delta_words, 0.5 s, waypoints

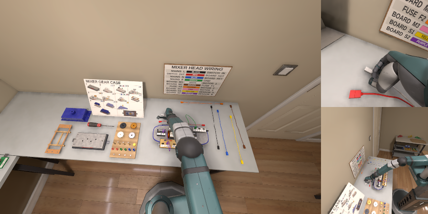R 33 935 495, -32 94 10, 30 0 95, 0, tips 18 40 106, 19 54 108, 6 43 74. Base. Head 82 58. Camera 931, 0 85 53, 100 0 0

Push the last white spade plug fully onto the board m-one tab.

R left 1 down 1 tipaway 0t500507499i500500499m500500501 B500500500
